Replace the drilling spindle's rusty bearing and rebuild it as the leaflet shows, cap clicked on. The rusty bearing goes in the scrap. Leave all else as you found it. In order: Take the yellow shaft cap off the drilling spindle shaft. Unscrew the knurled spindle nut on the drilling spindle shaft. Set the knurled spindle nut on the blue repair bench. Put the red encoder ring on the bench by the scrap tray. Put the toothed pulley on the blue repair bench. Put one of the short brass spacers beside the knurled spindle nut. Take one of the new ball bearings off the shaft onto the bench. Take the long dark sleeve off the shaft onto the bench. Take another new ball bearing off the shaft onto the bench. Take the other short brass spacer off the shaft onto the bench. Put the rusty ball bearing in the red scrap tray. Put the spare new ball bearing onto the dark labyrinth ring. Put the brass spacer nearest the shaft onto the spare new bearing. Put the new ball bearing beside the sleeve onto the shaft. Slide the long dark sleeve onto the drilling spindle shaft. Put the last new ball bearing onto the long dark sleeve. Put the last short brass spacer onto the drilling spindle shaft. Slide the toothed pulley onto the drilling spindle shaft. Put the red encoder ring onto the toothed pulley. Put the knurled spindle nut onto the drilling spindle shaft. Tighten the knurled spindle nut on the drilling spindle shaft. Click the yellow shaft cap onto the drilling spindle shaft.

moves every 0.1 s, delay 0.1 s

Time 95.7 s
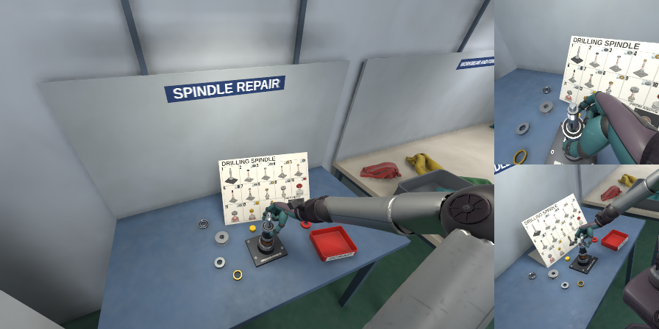C536 R519652368445582481468500595039t515510624i515584625m506543574r490540566l479539560e579551292

hold
Rt500504500i500495500
R500499499501500499500
R500499498501499499500t500504500i500495500
Rt500504500i500495500
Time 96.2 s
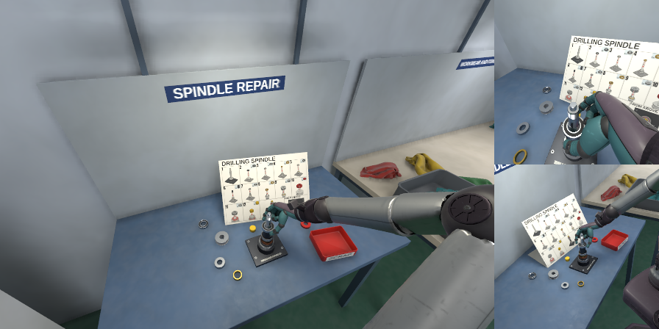C536 R519652368445582482468500595034t515512624i515581625m506543574r490540566l479539560e580551292

Ri500495500
R501500499t500503500i500495500
Rt500504500i500495500
Rt500499500i500501500
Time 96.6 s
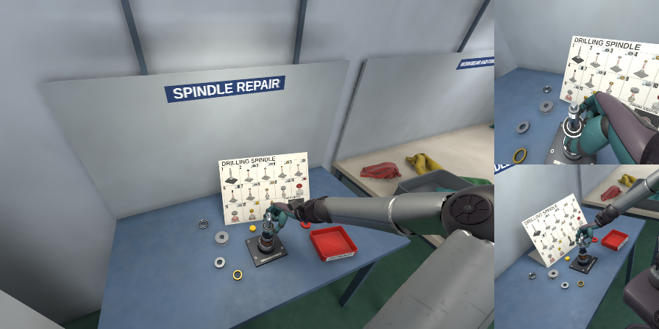C536 R520652368446582482467500595028t515516624i515575625m506543574r490540566l479539560e580551292

Rt500505499i500494499r500500499l500500499
Rt500512498i501488498m500500497r500500497l500500497
Rt501518497i502482496l501500497
Rt501516497m500500497r500500497
Rt501517497i502482496m500500497r500500497l501501498
